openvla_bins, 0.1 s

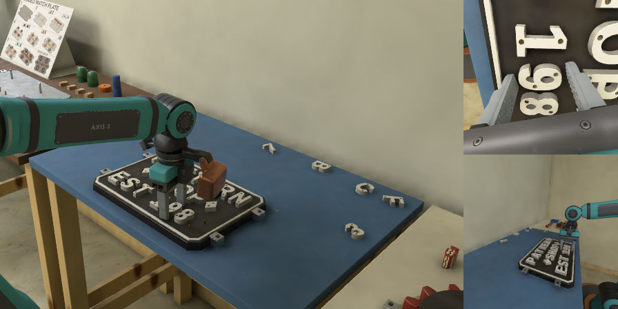R -135 120 1138, -3 89 45, 47 -38 80, 58. Camera 652, 4 -89 -44

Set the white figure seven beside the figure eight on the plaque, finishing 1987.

128 122 125 128 128 128 134
